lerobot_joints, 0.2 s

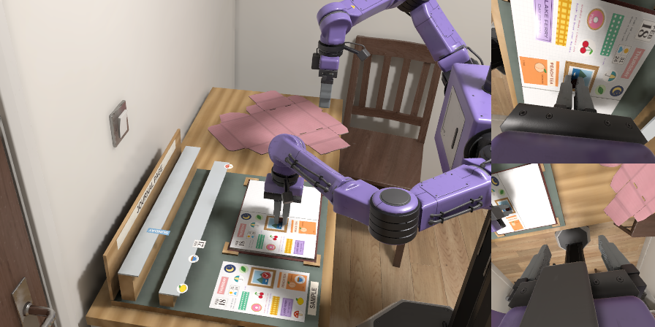R joints 143 24 58 96 105 100 -156, 458 -80 285, 0 0 -100, 0 -100 0, 94. L joints 85 43 89 94 53 103 109, 537 182 45, 2 0 -100, 100 0 2, 11. Torso joints 726. Base. Camera 455 1256 919, 14 -82 -55, -98 -18 2
{"right_j1.pos": 142.9, "right_j2.pos": 24.1, "right_j3.pos": 58.0, "right_j4.pos": 95.6, "right_j5.pos": 105.5, "right_j6.pos": 100.3, "right_j7.pos": -156.2, "right_grip.pos": 100, "left_j1.pos": 85.0, "left_j2.pos": 42.9, "left_j3.pos": 88.8, "left_j4.pos": 93.7, "left_j5.pos": 53.1, "left_j6.pos": 103.0, "left_j7.pos": 109.0, "left_grip.pos": 12, "t1.pos": 726.0, "forward.pos": 0.0, "left.pos": 0.0, "turn_left.pos": 0.0}

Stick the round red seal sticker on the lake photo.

{"right_j1.pos": 142.7, "right_j2.pos": 23.9, "right_j3.pos": 58.0, "right_j4.pos": 95.4, "right_j5.pos": 105.5, "right_j6.pos": 100.4, "right_j7.pos": -156.3, "right_grip.pos": 100, "left_j1.pos": 85.1, "left_j2.pos": 40.8, "left_j3.pos": 88.0, "left_j4.pos": 89.5, "left_j5.pos": 55.3, "left_j6.pos": 105.0, "left_j7.pos": 105.7, "left_grip.pos": 11, "t1.pos": 725.9, "forward.pos": 0.0, "left.pos": 0.0, "turn_left.pos": 0.0}
